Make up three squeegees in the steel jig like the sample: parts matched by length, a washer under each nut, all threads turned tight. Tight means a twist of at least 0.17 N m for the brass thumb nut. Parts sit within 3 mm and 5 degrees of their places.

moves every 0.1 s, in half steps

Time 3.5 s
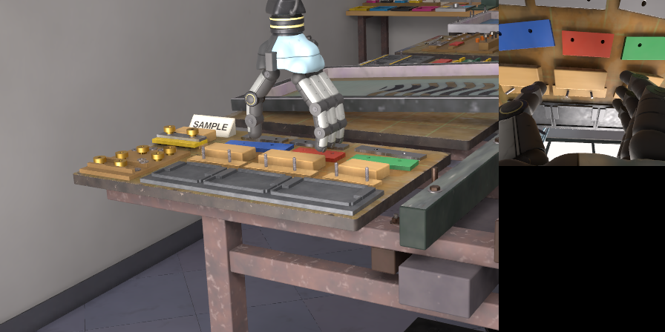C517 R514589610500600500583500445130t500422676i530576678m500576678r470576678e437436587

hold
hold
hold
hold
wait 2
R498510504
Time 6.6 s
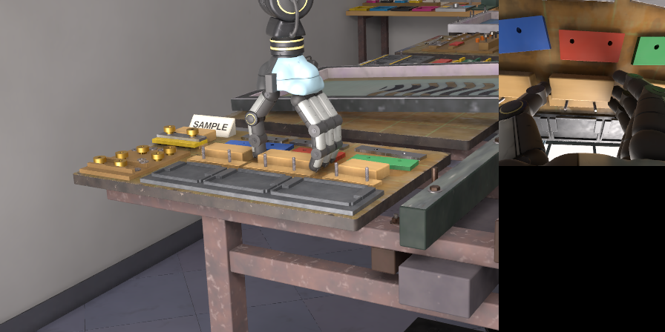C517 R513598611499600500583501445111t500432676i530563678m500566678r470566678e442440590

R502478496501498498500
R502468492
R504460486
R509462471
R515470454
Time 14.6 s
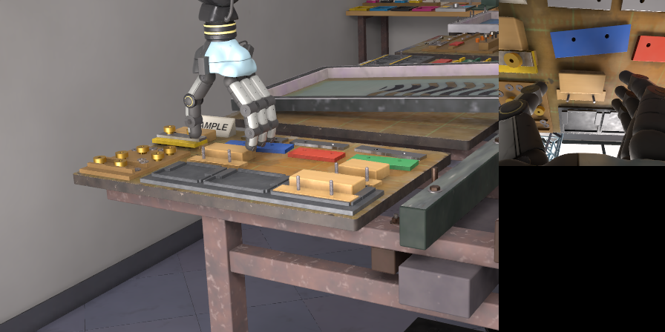C517 R484593630500600500583500444125t500424676i530573678m500572678r470572678e422431597

R502532501r500495500
R500528500t500503500i500495500m500495500r500495500
R499518497t500503500i500496500
hold
Rt500503500
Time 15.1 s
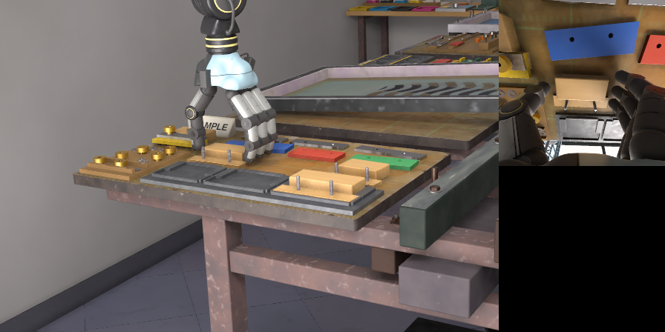C517 R484597630500600500583500444114t500429676i530566678m500567678r470567678e426434600

R500500500t500501500i500498500m500498500r500498500
hold
Rt500503500i500495500m500495500r500495500
Rt500507500i500492500m500492500r500492500
Rt500510500i500489500m500489500r500490500
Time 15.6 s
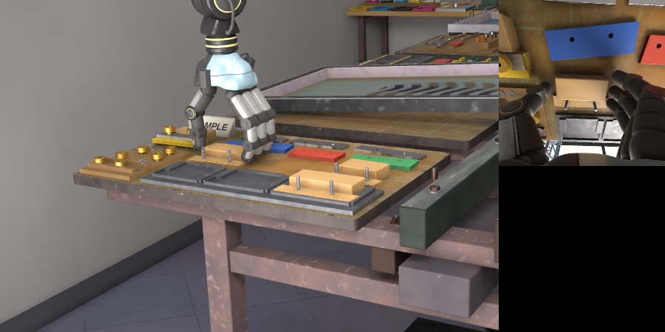C517 R484598630500600500583500444104t500433676i530560678m500560678r470560678e426434600

Rt500511500i500489500m500489500r500489500
Rt500509500i500494500m500494500r500495500
Rt500499500i500495500m500501500r500499500
Rt500499500i500499500m500498500r500498500
Rt500504500i500497500m500495500r500495500
Rt500511500i500495500m500493500r500493500
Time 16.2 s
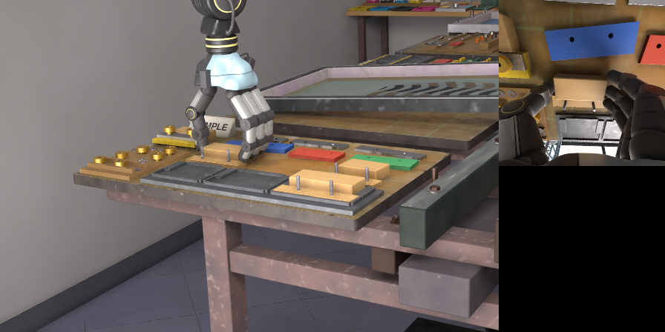C517 R484598630500600500583500444093t500437676i530551678m500554678r470555678e426434600

Ri500495500
Rt500514500i500492500m500491500r500490500
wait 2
R501488498
R502478496i500495500
R503472484
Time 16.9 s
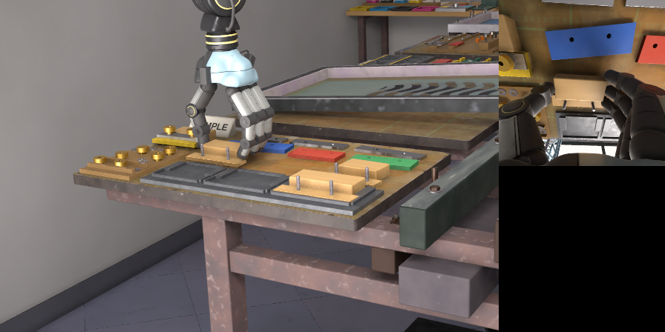C517 R485595630500600500583500445091t500439676i530548678m500553678r470552678e424433599

R508474468
R514482449
R521490430
R527496413
R529498403
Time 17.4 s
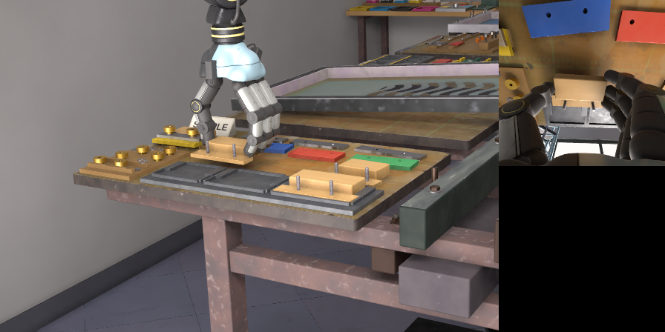C517 R488591618500600500583500445091t500439676i530548678m500553678r470552678e426429589

R527500402
R526500409
R523500420
R518500436
R515502454
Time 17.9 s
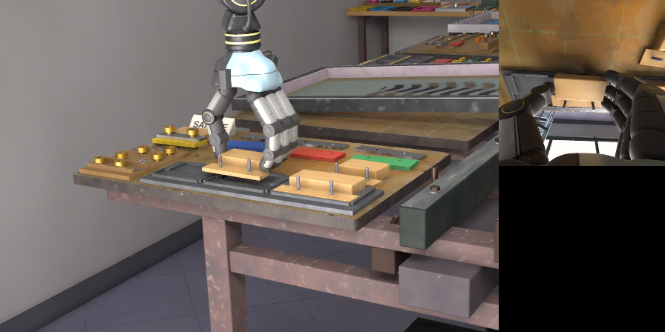C517 R495592593500600501583501445091t500439676i530548678m500553678r470552678e431428578

R510506469
hold
R500502496
hold
R500498500
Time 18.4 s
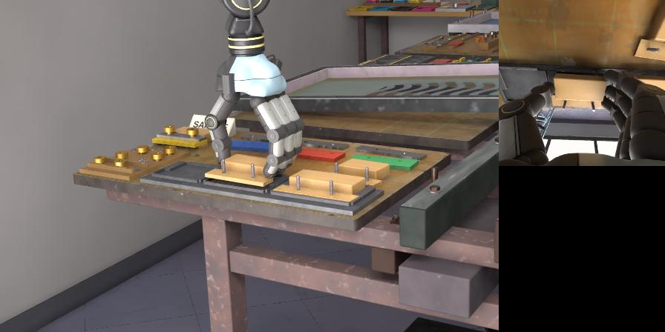C517 R496593588500600500583500445091t500439676i530548678m500553678r470552678e432428576

hold
hold
hold
R500500500500498500500
R502502501
R502504501500498500500
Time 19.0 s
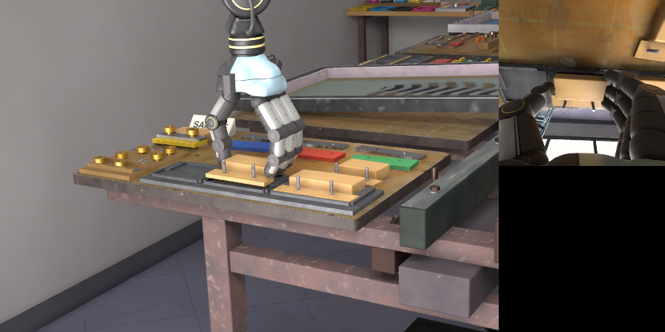C517 R496593589500600500584500445091t500439676i530548678m500553678r470552678e432428576

R500504500
R498504499
R498508499
R500510500
R500512500
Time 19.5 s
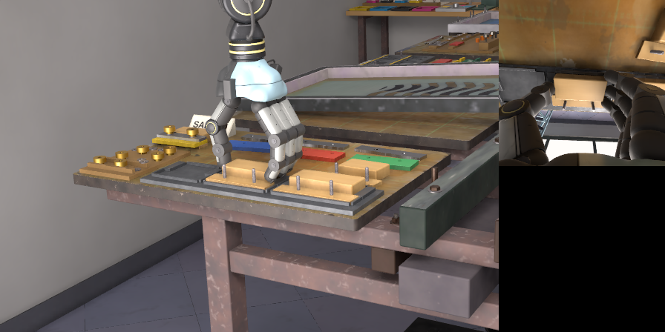C517 R496595589500600500584500446091t500439676i530548678m500553678r470552678e434429577

R500510500
R500498500
R500498500
hold
hold
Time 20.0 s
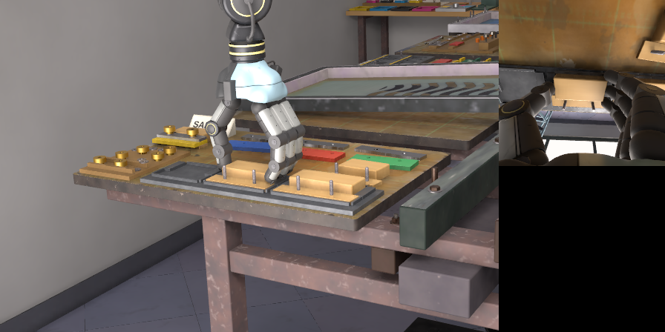C517 R496595589500600500584500446091t500439676i530548678m500553678r470552678e434430577

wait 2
Rm500491499r500494499
Rt500506500i500498500m500496500r500497500
Rt500499500i500501500m500500501r500500501
Rm500501500r500501500
Rt500499500i500501500
Rt500499500i500501500m500501500r500501500
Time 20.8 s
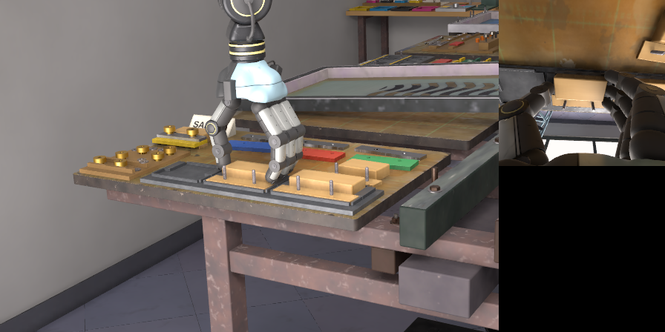C517 R496595589500600500584500446094t500437676i530549678m500555678r470553678e434429577

Rt500499500i500502500m500502500r500502500
Rt500495500i500507500m500506500r500506500
Rt500492500i500516500m500509500r500512500
Rt500494500i500516500r500510500
Rt500498500i500510500r500506500
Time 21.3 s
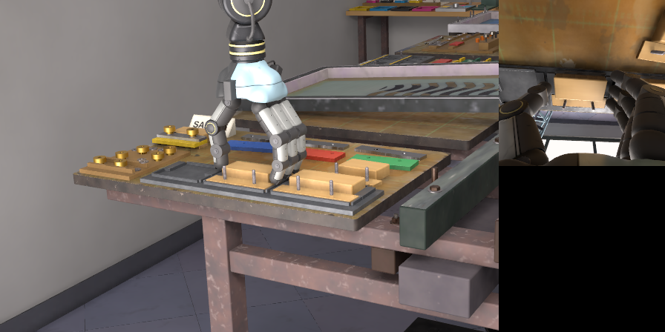C517 R496595589500600500584500446108t500431676i530562679m500563679r470563678e434429577

Rt500501500i500503500
Rt500502500
Rt500502500
hold
R501494498
R501484498
R506474501
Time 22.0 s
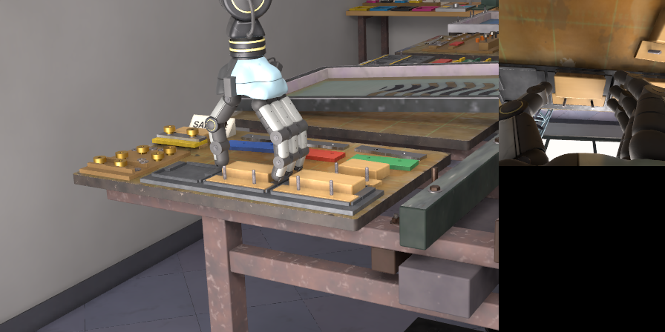C517 R496593588500600500584500446108t500433676i530565679m500564678r470565678e433429577

R517468501
R541472501
R567482502499504502500
R591492504500506500500
R605498506500506500500
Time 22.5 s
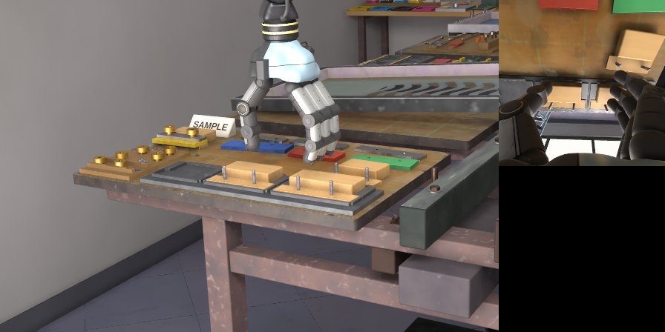C517 R513588589500600500582500443108t500433676i530565679m500564678r470565678e436431577

R610500504500508500500
R613502503501510498500
R602504503501508498500
R585506502
R563510502501504498500
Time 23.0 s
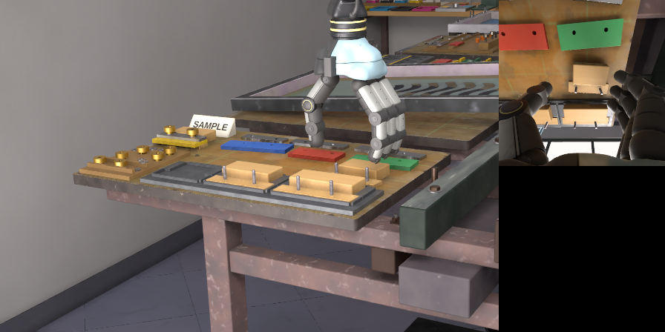C517 R539589590499600500579501438108t500433676i530565679m500564678r470565678e451444579

R543512502
R522510501
R509504500
hold
hold
hold
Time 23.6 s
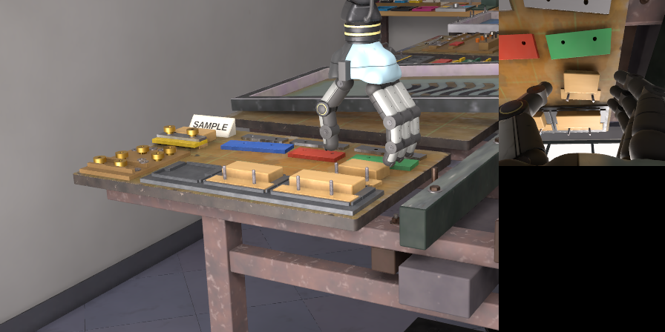C517 R543590590500600500578500438108t500433676i530565679m500564678r470565678e455448579

hold
hold
R498514499t500502500m500499500r500499500
R498528499t500505500i500496500m500496500r500496500
R498536499i500492500
R500530500t500504500i500496500m500496500r500496500
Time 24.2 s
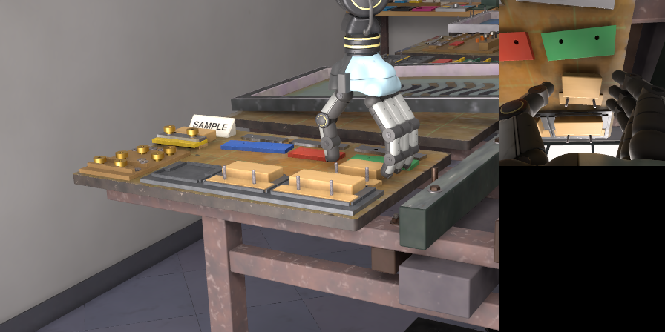C517 R543596590500600500578500438101t500437676i530560678m500561678r470561678e457450580

R500518500i500496500m500496500r500496500
Rt500502500i500496500m500496500r500496500
Rt500503500r500496500
Rt500504500
Rt500501501i500500499r500499500
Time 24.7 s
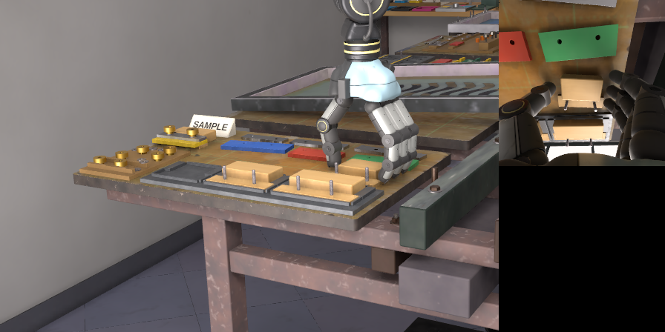C517 R543598590500600500578500438093t500440676i530556678m500557678r470557678e458451580

Rt500499500i500499500r500499500
Rt500503500i500496500m500496500r500496500
Rt500507500i500493500m500492500r500492500
Rt500510500i500490500m500490500r500490500
Rt500511500i500489500m500489500r500489500
Rt500511500i500489500m500489500r500489500
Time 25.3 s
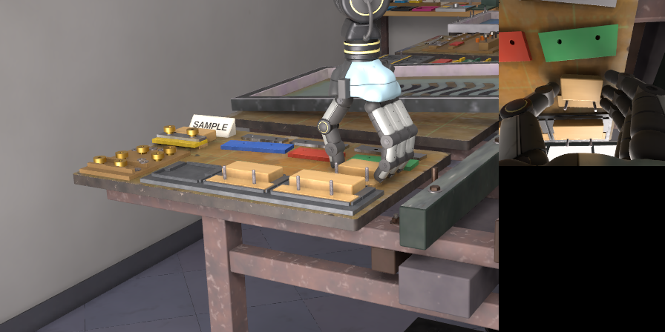C517 R543598590500600500578500438076t500448676i530546678m500547678r470548678e458451580

Rt500511500i500495500m500495500r500501500
Rt500501500i500500499m500500499r500500499
Rt500505499i500499499m500498499r500497499
Rt500508499i500495499m500493499r500493499
Rt500512498i500493499m500492499r500492499
hold
Rt500512498m500492499r500491499
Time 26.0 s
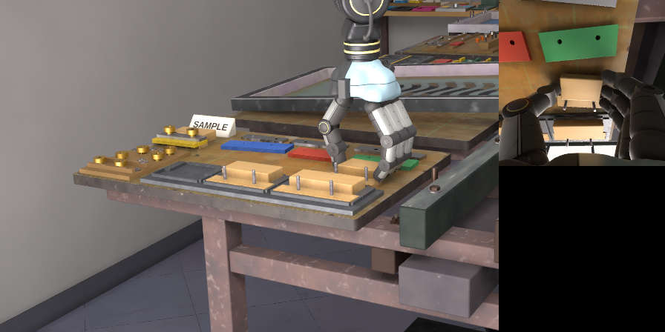C517 R543598590500600500578500438071t500450676i530542678m500545678r470547678e458451580

hold
hold
R497490501
R496478500
R493464501
R490454502500498500500
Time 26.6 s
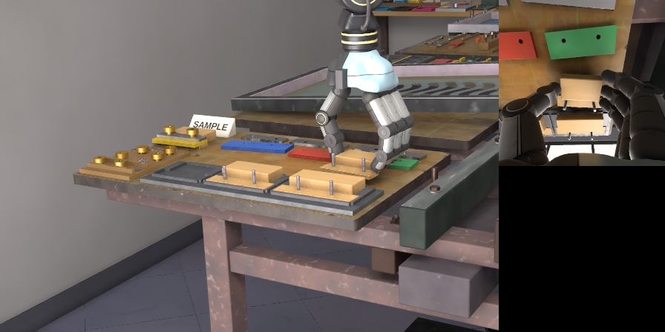C517 R542592590500600500578500438071t500450676i530542677m500545678r470547678e456449580

R478450505
R464452508
R444462512500498500500
R426474517
R410486518499496502500
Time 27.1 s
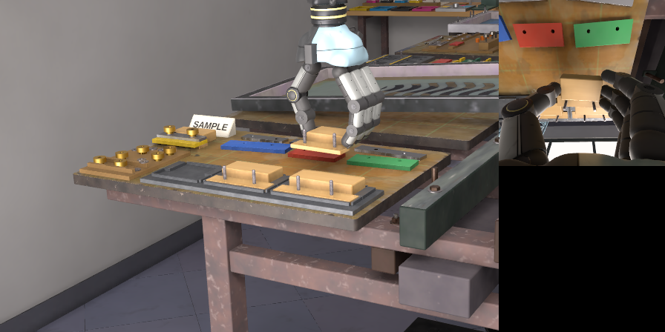C517 R528583593501600500579500439071t500450676i530542677m500545678r470547678e444438579

R400494520
R398498521499496502500
R397500523499496502500
R395500522499496502500
R396500521499496502500
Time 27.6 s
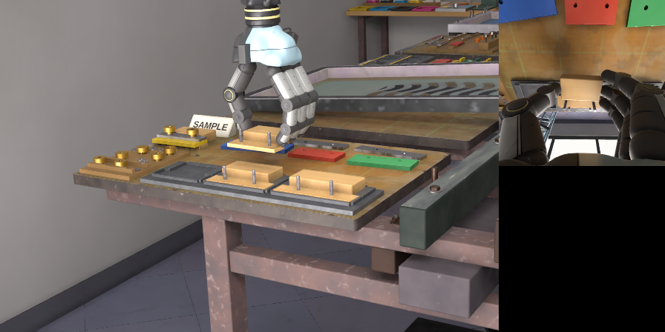C517 R501583599500600500582500442071t500450676i530542677m500545678r470547678e429427580

R398504521500496500500
R400512520500496500500
R410522518499496502500
R421528514
R437530513
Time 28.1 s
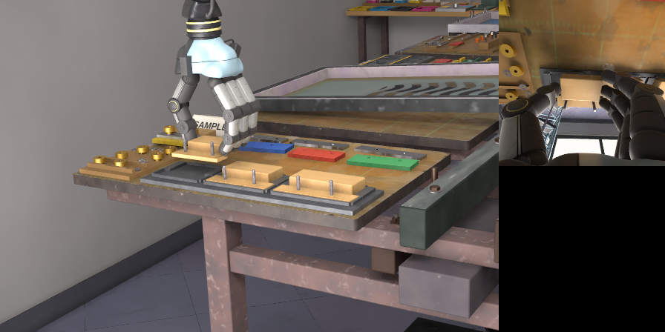C517 R477588605500600500583500445071t500450676i530542677m500545678r470547678e418422582

R451528511
R466524507
R476516504500498500500
R486508502
hold
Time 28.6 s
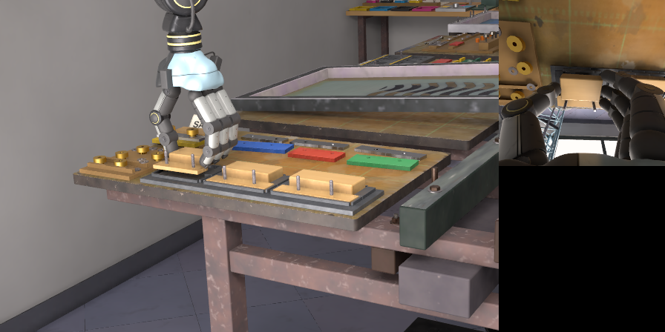C517 R469592606500600500584499445071t500450676i530542677m500545678r470547678e417423585

hold
hold
R500498500
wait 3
R500500500
R500502500502500501500
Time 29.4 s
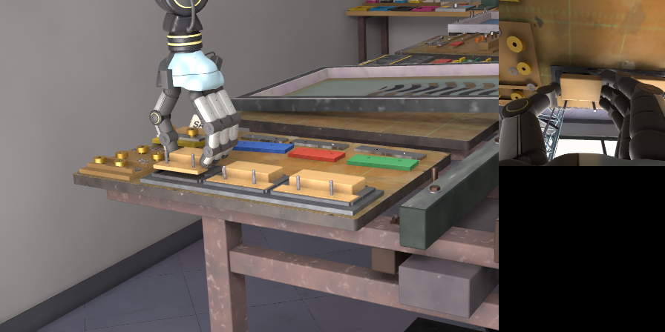C517 R470593606500600500584500445071t500450676i530542677m500545678r470547678e417423585

R500504500502498501500
R501504498
R500506500
R500508500
R500510500
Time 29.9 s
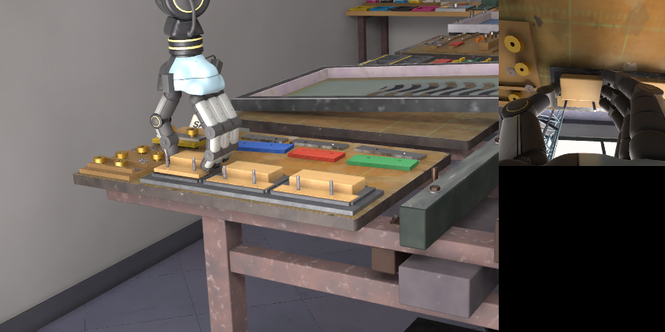C517 R470594606500600500584500446071t500450676i530542677m500545678r470547678e419423585

R500512500
R500498500
hold
hold
R498500499
hold
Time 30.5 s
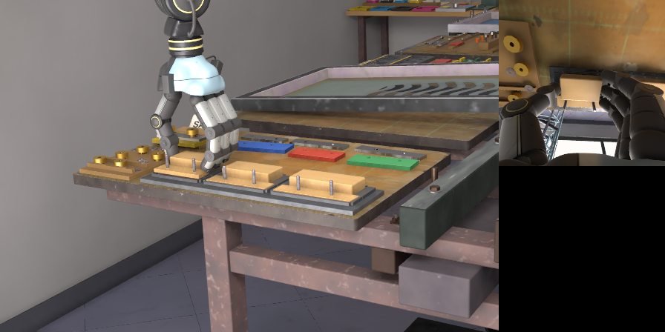C517 R470594606500600500584500446071t500450675i530542677m500544678r470547678e419424585

hold
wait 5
R501502498
R501506498
R500510500
R500510500
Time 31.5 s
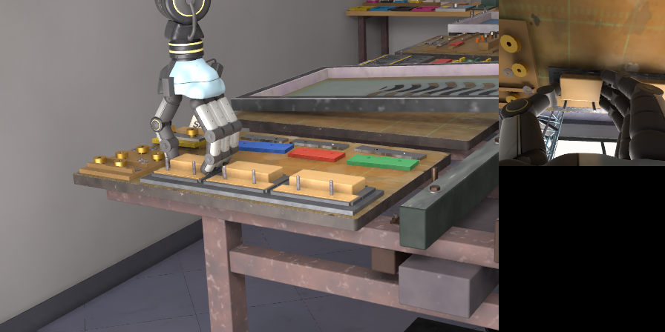C517 R470596606500600500584500446071t500450675i530541677m500544678r470547678e420424585

R500500500
hold
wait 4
Rt500512499i500496500
Rt500506500i500498500m500497500r500496500
Rt500499500i500500499m500500501r500501500
